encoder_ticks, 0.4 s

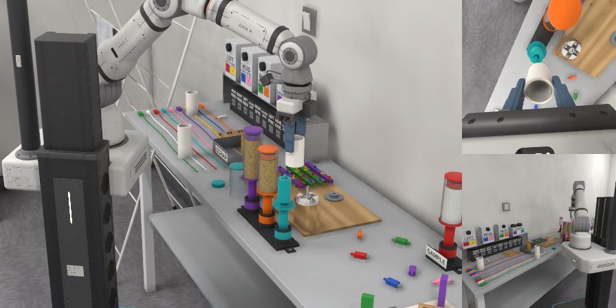R joints 116 40 70 1 71 -2, -220 -583 275, 1 0 -100, 91 -41 1, 43. Torso joints 518. Base. Camera -1940 -694 919, 92 14 -36, 15 -99 0
3366,2506,2840,2055,2851,2027,43,518,0,0,2048

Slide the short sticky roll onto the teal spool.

3368,2528,2841,2051,2825,2043,42,518,0,0,2048
